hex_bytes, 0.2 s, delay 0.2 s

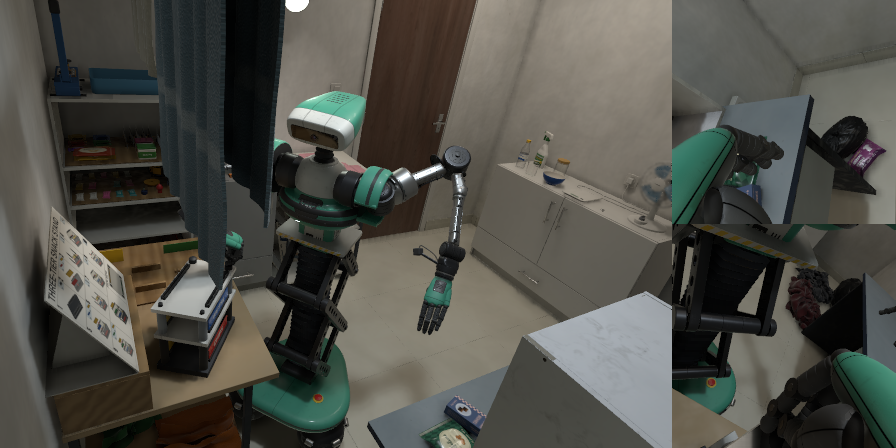R -231 770 1107, 0 100 -2, 91 1 42, 0, tips 16 59 118, 26 50 124, 5 38 113, -10 44 54, -23 43 48. L 400 863 1058, 1 100 4, 40 -4 91, 96, tips 15 12 123, 21 -106 124, 4 -106 125, -13 -107 122, -28 -104 102. Base. Camera 1014, 6 47 88, 99 -13 0

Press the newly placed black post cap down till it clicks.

804805737800800800FFF80D83A7CC7FA7E77F07FC7E17EE800800800800800800800800800800800800000800800800800800800800800800800800800800800800800800800
